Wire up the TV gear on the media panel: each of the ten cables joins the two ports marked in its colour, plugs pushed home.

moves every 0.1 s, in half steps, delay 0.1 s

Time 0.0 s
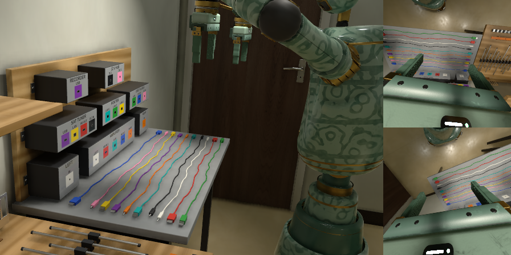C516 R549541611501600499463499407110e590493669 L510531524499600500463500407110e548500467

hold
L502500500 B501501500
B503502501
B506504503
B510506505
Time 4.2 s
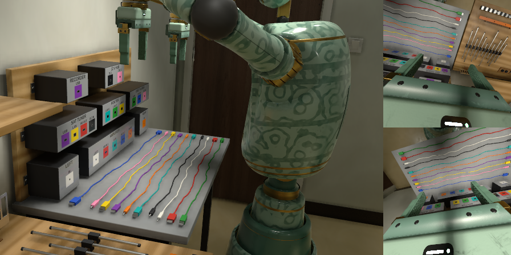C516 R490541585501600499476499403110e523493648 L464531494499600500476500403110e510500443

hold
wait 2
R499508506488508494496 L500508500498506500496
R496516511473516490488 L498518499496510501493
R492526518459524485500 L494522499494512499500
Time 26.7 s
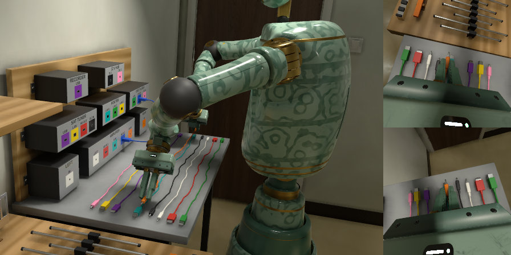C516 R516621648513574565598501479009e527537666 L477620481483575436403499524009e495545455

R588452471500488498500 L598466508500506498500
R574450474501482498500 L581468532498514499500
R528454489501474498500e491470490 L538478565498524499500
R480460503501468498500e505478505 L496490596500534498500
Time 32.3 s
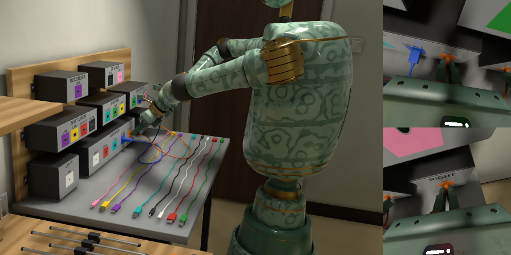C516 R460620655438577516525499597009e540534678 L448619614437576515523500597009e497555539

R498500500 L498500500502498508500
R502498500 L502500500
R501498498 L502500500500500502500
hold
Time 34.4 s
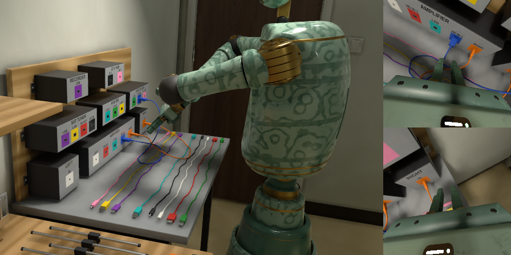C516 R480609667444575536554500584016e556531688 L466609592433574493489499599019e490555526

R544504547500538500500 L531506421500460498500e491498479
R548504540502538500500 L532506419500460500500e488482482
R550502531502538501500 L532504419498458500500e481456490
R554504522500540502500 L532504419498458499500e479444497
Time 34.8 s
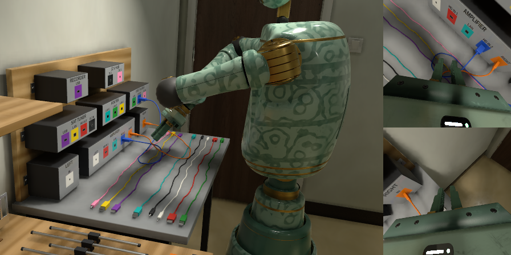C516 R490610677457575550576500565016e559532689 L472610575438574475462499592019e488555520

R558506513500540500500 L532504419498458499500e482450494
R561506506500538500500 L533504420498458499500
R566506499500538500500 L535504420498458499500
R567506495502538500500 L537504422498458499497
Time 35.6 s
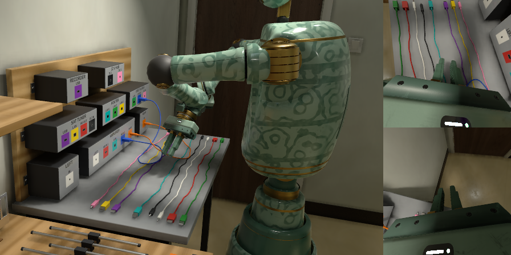C516 R516613679491574566599500514016e560534689 L486613542463575445417499555016e482539513

R566506491500538500500e504508501 L534504426500460498500
R560506492500536500500e511516502 L533504431500462500500
R550506493500530500500 L528504444498470500500
R536502494500520500500 L520502462498478499500
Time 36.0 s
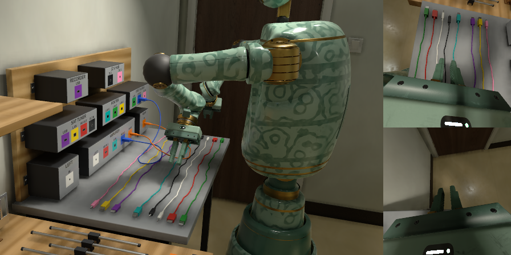C516 R530615677509574566599500486016e561536689 L493614526480575437405500530016e480538503

R520500497500510498500 L511500479500488498500
hold
hold
hold
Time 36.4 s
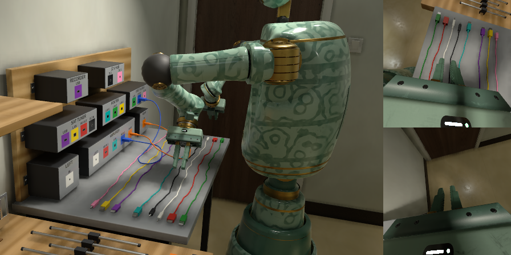C516 R535615676516574565597500476016e562536690 L496614521487575435402500520016e480537499

R500500500 B500504500
B500514501
B500527501
B500540502
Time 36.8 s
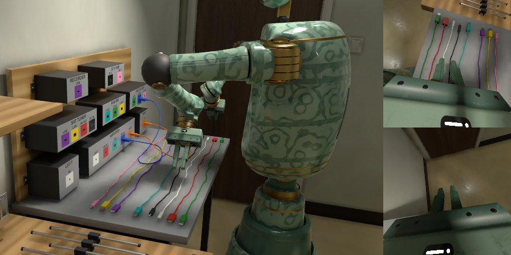C516 R534615674516574565597500477016e561536687 L496614519487574434402500520016e480537497

B500549502
B500552502
B500550502
B500544502
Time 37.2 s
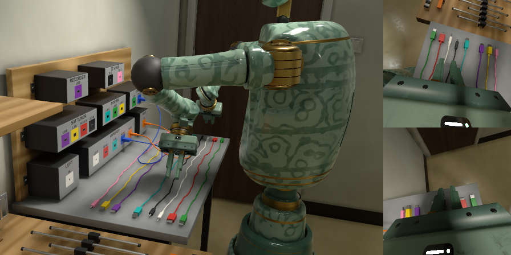C516 R529615654516574565597500477016e556536668 L491614499487575435402500520016e475537477

B500533501
B500519501
hold
hold
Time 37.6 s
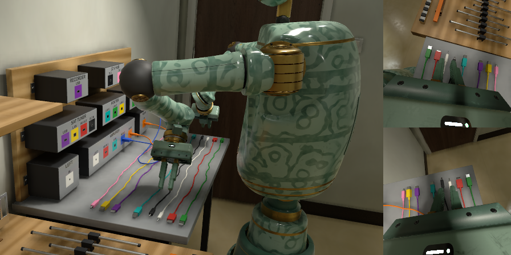C516 R525615639515574566597500478016e552536654 L488615484488575435402500519016e472537462

hold
hold
hold
hold
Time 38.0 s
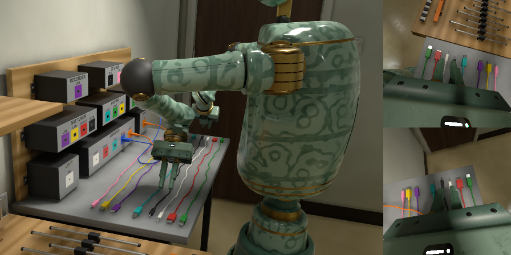C516 R525615640515574565597500478016e552536654 L488614485488575435402500519016e472537462

hold
R506514507 L497522486500502500500
R510532516 L494546471500504500500
R513546522 L494558464500506502500
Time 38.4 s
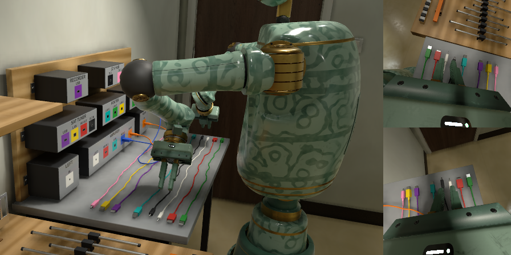C516 R525616641515574565597499478016e552537654 L487616484487575435402501520016e473539461

R514552526 L493560467
R511548522 L495550479500502500500
R507540515 L497536488500502500500e511534485
R504532509 L499518496
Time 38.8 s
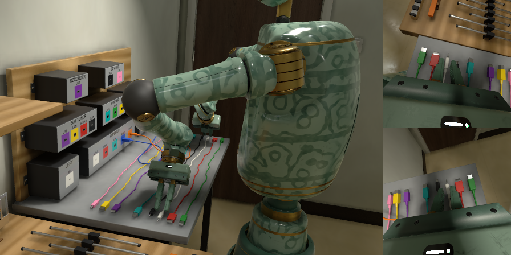C516 R528627646516574566597499478016e554542654 L486628477485574435402500522016e475548456

R503522505 L502506498
R500512502
hold
hold
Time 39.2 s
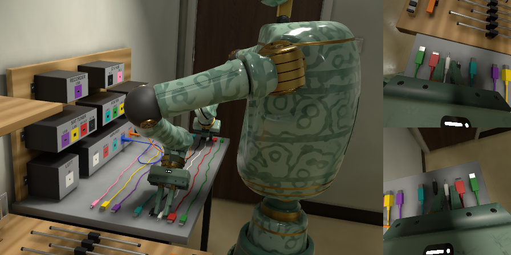C516 R529631647515574566597500478016e554544653 L486631477484574435403500523016e476551455

R500506500498500502484 L500500500500500500484
hold
hold
hold
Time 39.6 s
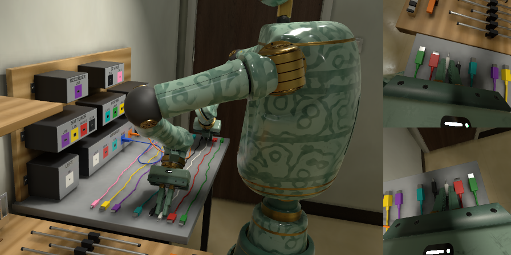C516 R529631647515574566597500477009e554544653 L486631477484574435403499523009e476551455

hold
hold
R503482497 L509476502
R510456492498496502500 L519448504500502500500
R520428479500490500500 L534424505500510500500
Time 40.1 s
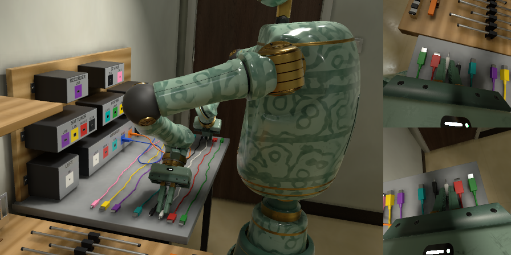C516 R529629646515574565598500478009e555543654 L487627477484575435403500523009e475550455

R523418464502482500500 L544414505498516498500
R498434443502472500500 L532422507498524498500e488440531
R467460423500466498500 L510438510498532500500e493456524
R446480412502464498500 L480468513500536500500
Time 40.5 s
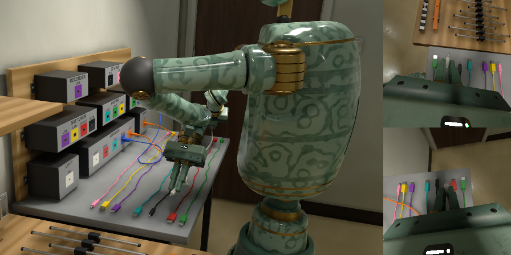C516 R530614637503574567600501494009e559538656 L494611478475574438407500538009e472536460

R438492407502464500500e389508451 L456492514500538500500
R437496408500466500500 L446504514500538500500
R437496408498466500500 L444506514500540500500
R438496407498466500500 L444508514500540500500
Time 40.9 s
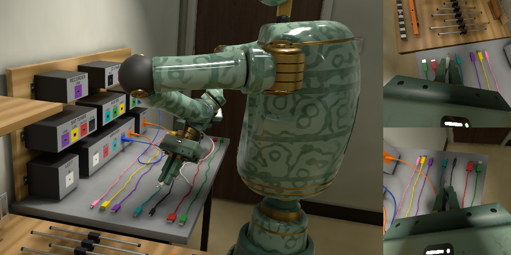C516 R517613617487574566598500520009e537540646 L485609481459574447421500562009e472535458

R438496405498466500500 L444508516502538500500
R438496405500464500500 L445508518502538502500e518544441
R438496405500464500500 L447508518502540502500e523546438
R438496407500466500500 L446508516500540502500e525540437
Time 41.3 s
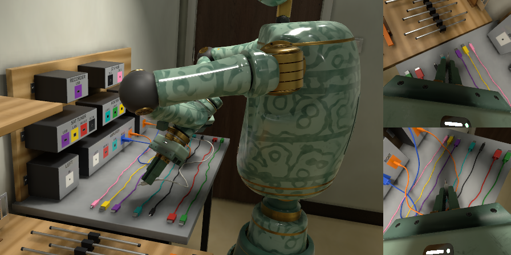C516 R503612598471574560589499545009e520542632 L473611485446575461442500581009e475541447

R436494406498466502500 L446506516500540502500e525526445
R436496406498464502500 L448508516502538500500
R438496405498464500500e481532451 L452508517502536500500
R438496405498464500500e485532452 L454506516502534502500
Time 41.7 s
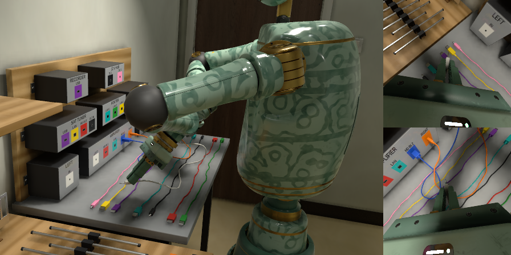C516 R489611578456574551575499566009e512546618 L462612488437575477466501594009e479547436

R438496405500464500500e485528450 L452506517502534502500
R438494405500464502500 L455504518502536500500
R438496407498464502500 L456506516500534500500
R432504415498464500500 L454506516502534500500
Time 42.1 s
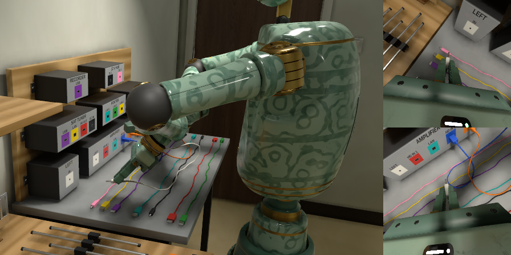C516 R475611557445574538556499583009e508551607 L452613492433574494491500600009e481545430

R424512425498464500500 L453506519502534500500
R414520437498464500500 L451508519502532500500
R412528452498468502500 L449510518502528500500
R418528473498476502500 L448512516500522500500
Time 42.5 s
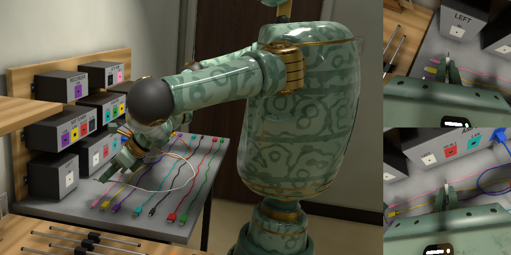C516 R458614542438575523533499594009e506553598 L441615496434574509514500599009e482541427

R428524491500484500500 L450512513500516500500
R447516501500492500500 L462510513
R463512508 L471508508
R475508510 L481506506
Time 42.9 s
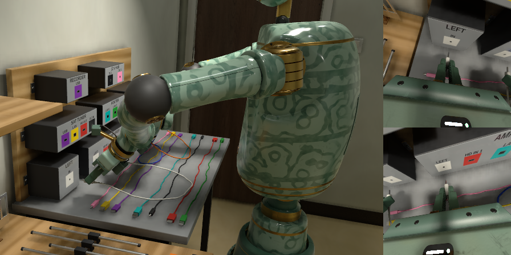C516 R444619540435575516524500597009e505553593 L431618498435575515523500597009e481540429

R483506508 L486504503
R493502504
hold
hold
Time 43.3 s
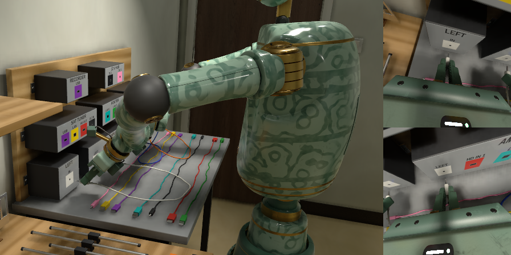C516 R441620541435575516524500597009e505554592 L429619499435575515523500597009e480541431

L500498500
R500500500
hold
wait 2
R492498502 L495498503
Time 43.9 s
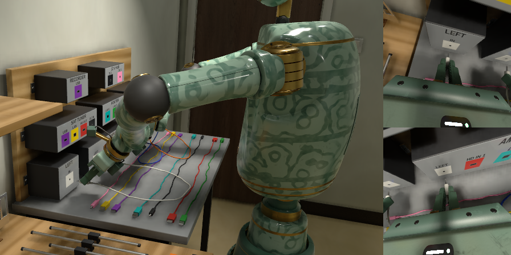C516 R441620541435574516524500597009e505554592 L429619499435575515523500597009e480541431

R484500503500498500500 L487498505500500502500
R479500505 L481498506
R481500506 L482500504
R483498506502500500500 L484498503
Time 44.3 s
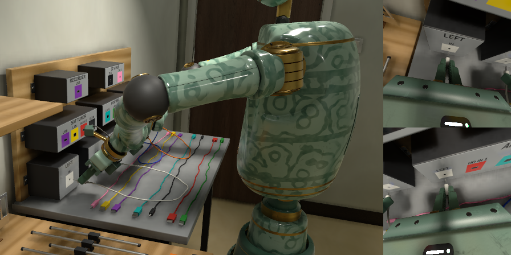C516 R438620541435575516523500597009e504553592 L426619500435574515523500597009e479541432

R484498503 L484498503
R484498503 L486498503e496494509
R484500503 L486498503e496494509
R488500503 Le497498507
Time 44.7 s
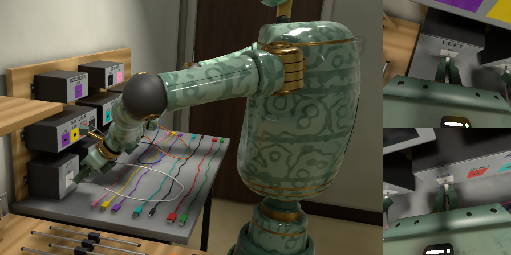C516 R434620542436575516523499597009e504553590 L423619500435574515523500597009e478540434

L490498502
hold
hold
R486500503 L484498503
R479498505 L477500505503500503500
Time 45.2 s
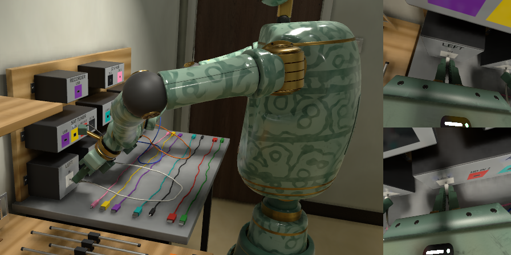C516 R433620543436575516523499597009e504553590 L423619501435575515523500597009e478540434

R475500506499500506500 L473500506504500507500
R475500506 L469500507502500510500
R477500507500496502500 L473500506498498502500
R475498508499494496500 L475498508499496496500
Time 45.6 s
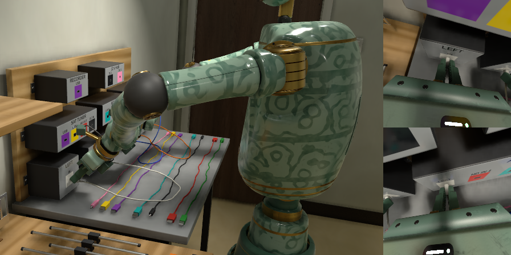C516 R432621543435574516523499597009e504553589 L421619501434574516523500597009e478540435

R475498506500502498500 L475498506500502498500
R477498505500508502500 L477498505502508502500
R484500501501504506500 L484500503503504505500
R492500502500498508500 L492500502502498508500
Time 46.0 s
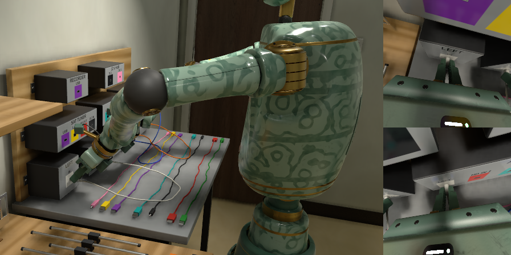C516 R432620543438577517524499597009e504552588 L421618501437576516524500597009e478539436

R498500502 L498500500
R502498502e499494506 L502498502
R502498500
hold
